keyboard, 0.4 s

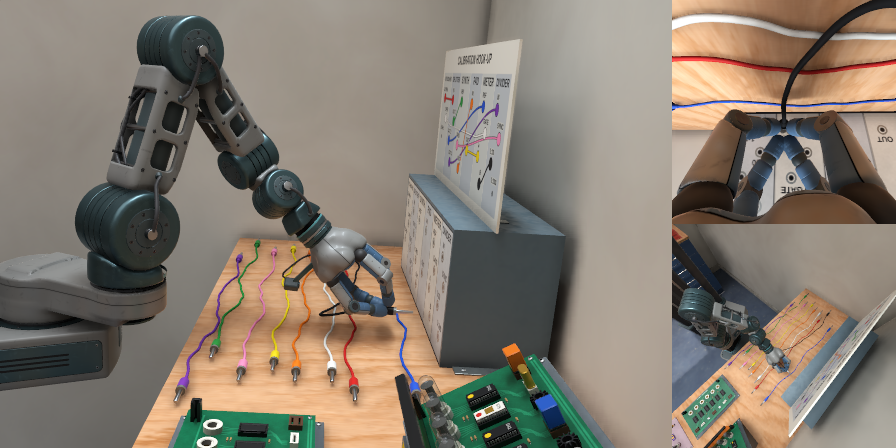R 109 382 1045, 74 67 -2, 49 -52 70, 8, tips 0 -18 156, 17 0 156, 0 9 151, -9 0 152. Base. Camera 447, 1 23 97, 100 -6 0

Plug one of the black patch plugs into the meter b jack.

> d19 f7 w4 q1 x8 thumb 0 -1 2 index 4 0 3 middle 0 3 3 ring -3 0 3
